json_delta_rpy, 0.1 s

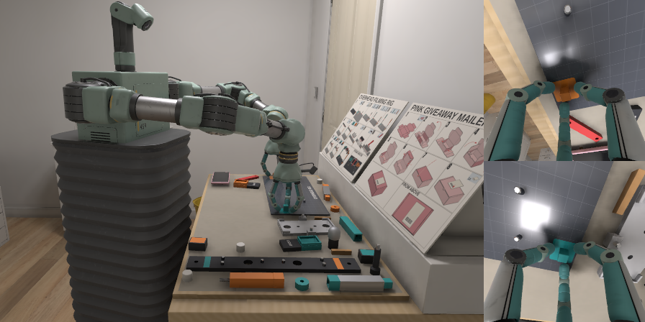R 557 56 37, 1 0 -100, 4 -100 0, 36, tips 0 -26 147, 23 12 147, -22 12 147. L 449 404 37, 0 0 -100, 53 -85 0, 36, tips 0 26 146, 22 -13 146, -22 -13 147. Base. Camera 710 -973 455, -27 93 -25, 96 29 1

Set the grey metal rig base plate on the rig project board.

{"right": {"grip": 0.19, "thumb": {"thumb_x": 0.0, "thumb_y": 2.4, "thumb_z": 0.0}, "index": {"index_x": -2.1, "index_y": -1.1, "index_z": -0.1}, "middle": {"middle_x": 2.1, "middle_y": -1.1, "middle_z": -0.1}}, "left": {"grip": 0.19, "thumb": {"thumb_x": 0.0, "thumb_y": -2.6, "thumb_z": 0.0}, "index": {"index_x": -2.2, "index_y": 1.1, "index_z": -0.1}, "middle": {"middle_x": 2.2, "middle_y": 1.0, "middle_z": -0.1}}}
